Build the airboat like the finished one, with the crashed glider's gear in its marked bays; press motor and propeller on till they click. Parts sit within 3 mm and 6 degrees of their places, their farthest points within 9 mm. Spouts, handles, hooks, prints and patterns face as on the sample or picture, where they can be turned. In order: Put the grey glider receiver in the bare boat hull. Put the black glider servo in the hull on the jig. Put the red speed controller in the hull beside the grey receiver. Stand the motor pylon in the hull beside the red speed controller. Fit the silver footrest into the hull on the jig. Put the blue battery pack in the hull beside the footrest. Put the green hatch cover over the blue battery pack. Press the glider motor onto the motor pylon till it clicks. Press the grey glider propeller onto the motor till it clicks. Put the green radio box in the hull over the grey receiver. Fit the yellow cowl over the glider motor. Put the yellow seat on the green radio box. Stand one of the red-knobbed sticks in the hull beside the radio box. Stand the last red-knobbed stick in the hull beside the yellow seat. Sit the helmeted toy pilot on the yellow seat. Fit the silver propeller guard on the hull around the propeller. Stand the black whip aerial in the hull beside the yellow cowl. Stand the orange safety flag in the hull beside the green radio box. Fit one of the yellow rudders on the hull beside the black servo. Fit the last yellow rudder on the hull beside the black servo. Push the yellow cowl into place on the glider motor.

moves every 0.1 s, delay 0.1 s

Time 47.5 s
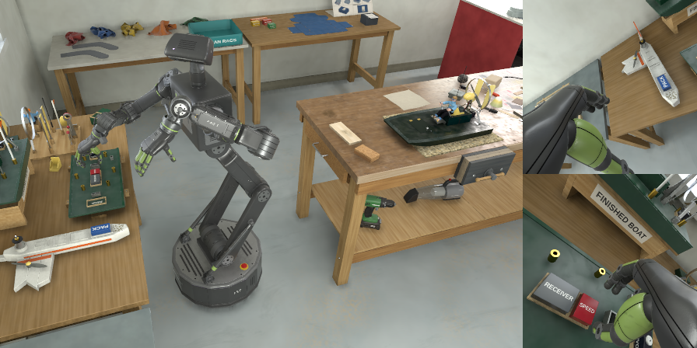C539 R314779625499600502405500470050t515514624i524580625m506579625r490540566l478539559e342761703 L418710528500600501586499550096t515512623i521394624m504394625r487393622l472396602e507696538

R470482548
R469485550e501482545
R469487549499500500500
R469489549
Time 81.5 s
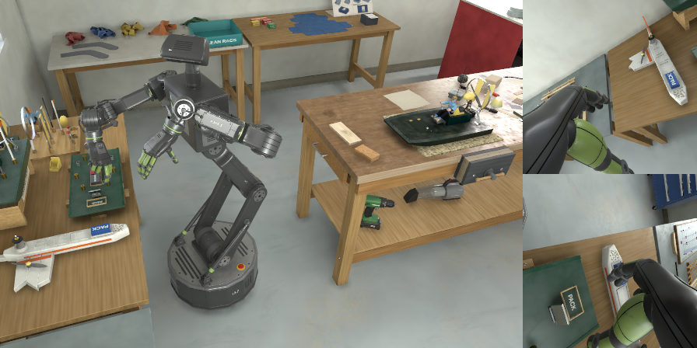C539 R344757571456590495572531438084t515497624i524596625m506597626r490540566l479539560e330737654 L421709523500600501582500557096t515512623i521394624m504394625r487393622l472396602e508695538

B552500562
B553501564
B551501562
B547500557
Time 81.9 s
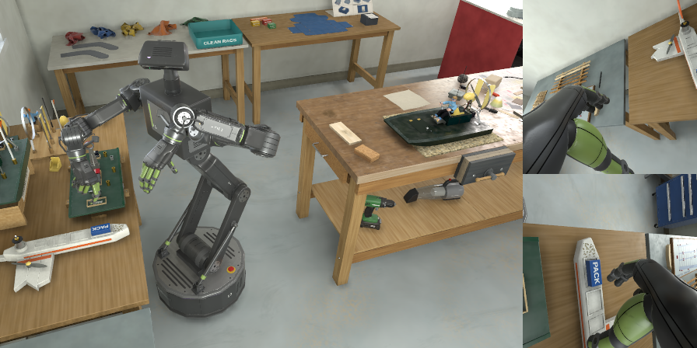C539 R341758541459590488582531452084t515497624i524596625m506597626r490540566l479539560e313737622 L425710507500600501570499571096t515512623i521394624m504394625r487393622l472396602e509696540

B540500549
B532500538
B521500526
B510500512
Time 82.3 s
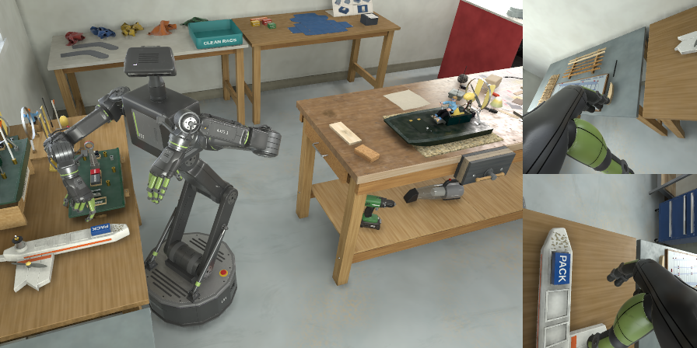C539 R343758519461590482588531464084t515497624i524596625m506597626r490540566l479539560e303737591 L432710497500600501559499580096t515512623i521394624m504394625r487393622l472396602e510696542

hold
hold
hold
hold
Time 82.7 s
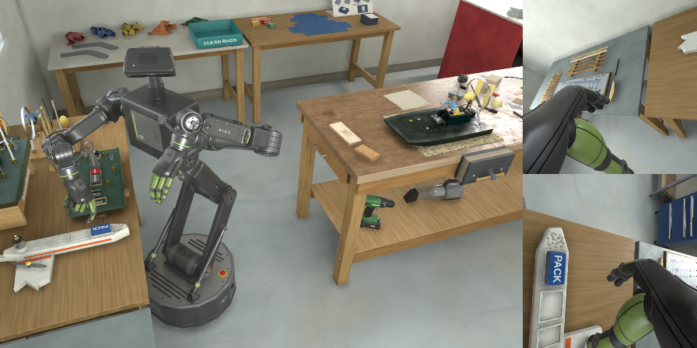C539 R344758519460590481588532465084t515497624i524596625m506597626r490540566l479539560e303737590 L433709498500600501559500581096t515512623i521394624m504394625r487393622l472396602e510696542

hold
hold
hold
hold
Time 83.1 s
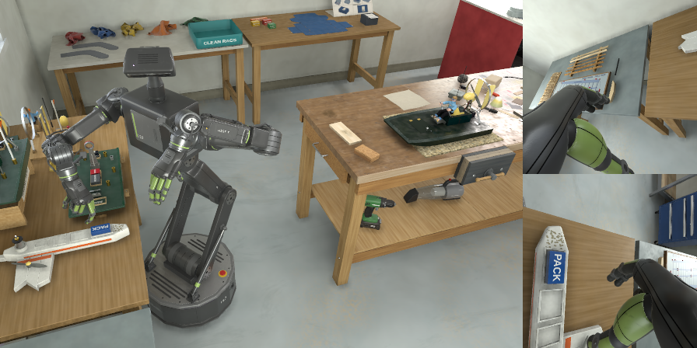C539 R344758518461590482588531465084t515497624i524596625m506597626r490540566l479539560e303737590 L432710497500600501559499581096t515512623i521394624m504394625r487393622l472396602e510695542

hold
R502505506501496497500
R504512509503491494500
R506518513505485491500
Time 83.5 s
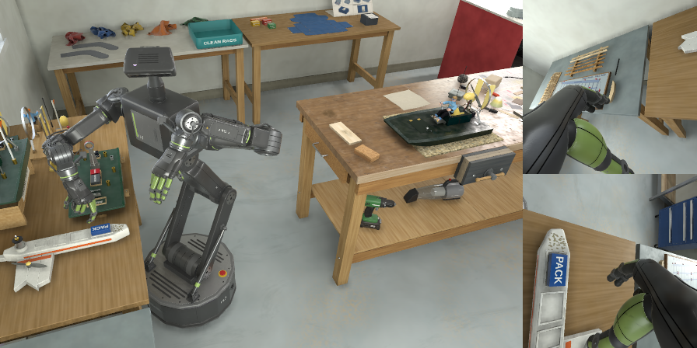C539 R345761520466592481591528471084t515497624i524596625m506597626r490540566l479539560e303739591 L432710497500600501559499581096t515512623i521394624m504394625r487393622l472396602e510695542

R508521517507480489500
R510524519510477487500
R511525519512476487500e503507501
R510525517512477488500e503500497
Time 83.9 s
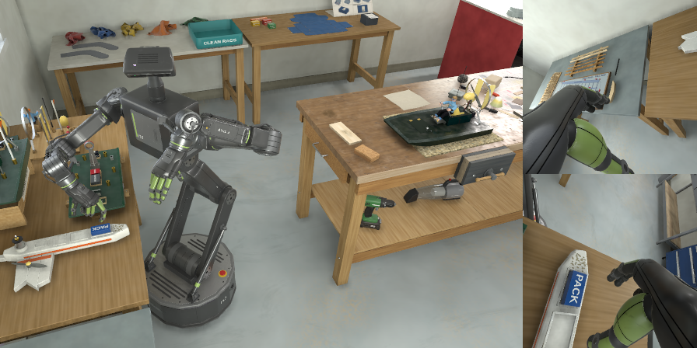C539 R349770526485598485599515500084t515497624i524596625m506597626r490540566l479539560e303745593 L432710497500600501559499581096t515512623i521394624m504394625r487393622l472396602e510695542

R507525513511479490500e505497494
R505522509509484493500e509500491
R502517506507489496500e510502492
R501509503
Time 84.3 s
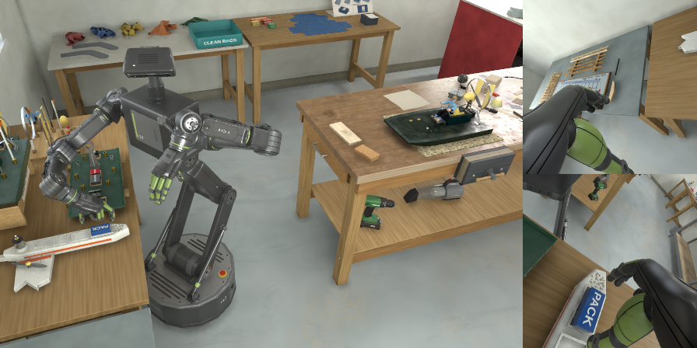C539 R353780531500600498596500528084t515497624i524596625m506597626r490540566l479539560e305745591 L432710497500600501559499581096t515512623i521394624m504394625r487393622l472396602e510696542

R500502502501498499500
hold
R500499502
R500500501
R500506501
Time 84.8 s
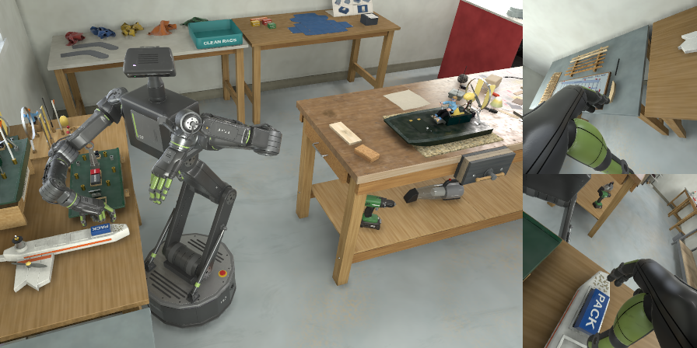C539 R353782532502600500595498532084t515497624i524596625m506597626r490540566l479539560e307745590 L432710497500600501559499581096t515512623i521394624m504394625r487393622l472396602e510695542

R500512502
R500515502
R499514502t500507500i500495500m500495500
R499512502
